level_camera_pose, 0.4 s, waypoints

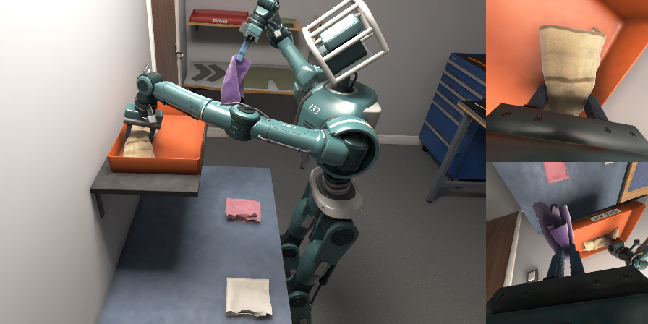R 11 403 1270, -42 88 -21, 5 -21 -98, 11. L -305 606 981, -27 96 -3, -94 -27 -19, 57. Base. Camera 1028, 3 56 83, 100 -6 0
R503601567458588479505479402011 L424651495473596497406473481057 B500500500

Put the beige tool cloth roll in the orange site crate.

R503601567458588479505479402006
